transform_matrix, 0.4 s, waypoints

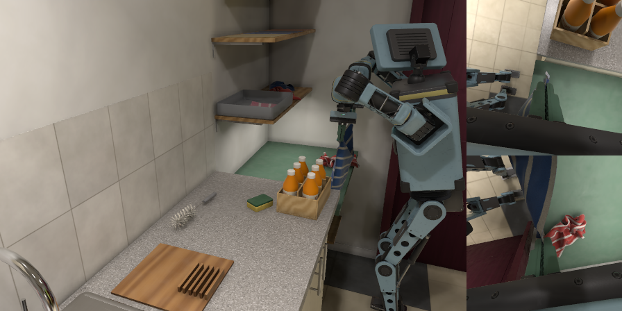R 319 -145 1124, 1 -7 -100, 100 4 0, 2. L 321 187 1122, 0 33 -94, 100 0 0, 2. Base. Camera 99 1811 1659, 39 -85 -36, -91 -41 -2
right matrix: -0.035 0.999 0.005 0.319 0.997 0.035 -0.073 -0.145 -0.073 0.003 -0.997 1.124; gripper: 0.002
left matrix: -0.004 1.000 -0.002 0.321 0.943 0.004 0.332 0.187 0.332 -0.001 -0.943 1.122; gripper: 0.002
base: 0.000 0.000 0.000

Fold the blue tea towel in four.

right matrix: -0.020 1.000 0.004 0.319 0.997 0.020 -0.070 -0.145 -0.070 0.002 -0.998 1.123; gripper: 0.004
left matrix: -0.013 1.000 -0.004 0.321 0.941 0.014 0.338 0.188 0.338 0.001 -0.941 1.123; gripper: 0.000
